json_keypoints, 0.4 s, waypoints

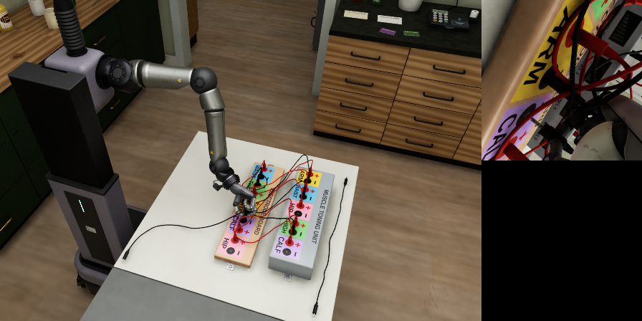R -112 -667 60, -85 -30 -43, 40 -90 -15, 0, tips 15 30 90, 15 47 92, 5 38 53, -9 36 47. Base. Camera -954 -944 1185, 68 24 -69, 34 -94 1
{"arm": {"points": [-10.2, -630.7, 112.5, -115.9, -658.2, 61.9, -107.9, -676.3, 58.9], "thumb": [15.5, 29.9, 90.4], "index": [15.4, 47.2, 92.1], "middle": [5.3, 37.8, 52.8], "ring": [-9.1, 36.5, 46.6]}, "base": [0.0, 0.0, 0.000]}

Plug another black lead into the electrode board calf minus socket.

{"arm": {"points": [-10.3, -628.8, 107.1, -115.1, -654.9, 53.8, -107.0, -672.9, 50.4], "thumb": [19.1, 54.2, 72.5], "index": [21.4, 23.1, 71.8], "middle": [5.3, 37.3, 52.2], "ring": [-9.2, 36.6, 46.6]}, "base": [0.2, 0.0, 0.000]}
